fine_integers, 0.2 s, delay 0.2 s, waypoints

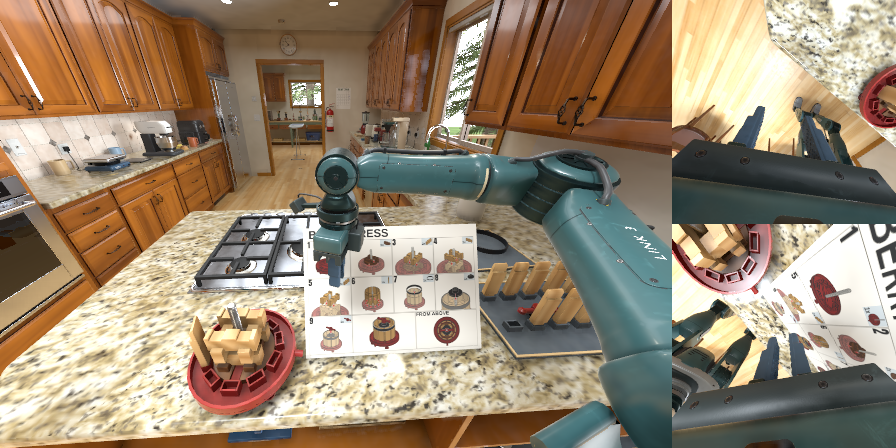R 436 -136 225, 1 0 -100, 81 -59 0, 16. L 377 424 270, -1 1 -100, 15 -99 -2, 52. Base. Camera 116 -29 526, 83 -28 -48, -31 -95 0
43626,-13638,22523,-28006,-14224,-120,1577,37717,42435,27021,-31181,-2307,188,5229,0,0,0

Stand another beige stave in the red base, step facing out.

42622,-24178,22382,-25631,-18155,-103,1577,37727,42424,27015,-31169,-2306,185,5229,0,-24,0
